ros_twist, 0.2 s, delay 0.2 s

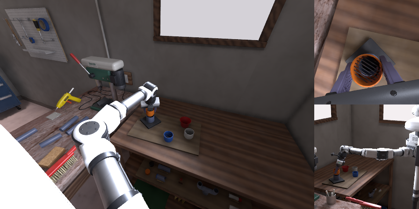R 777 440 109, 30 25 -92, 63 -78 0, 54. Base. Camera 245 47 618, 69 44 -57, 53 -85 0

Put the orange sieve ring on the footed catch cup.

twist: {linear: {x: -0.001, y: 0.003, z: -0.040}, angular: {x: 0.00, y: 0.00, z: 0.00}}
gripper: {position: 0.045}
cmd_vel: {linear: {x: 0.000, y: 0.000}, angular: {z: 0.00}}
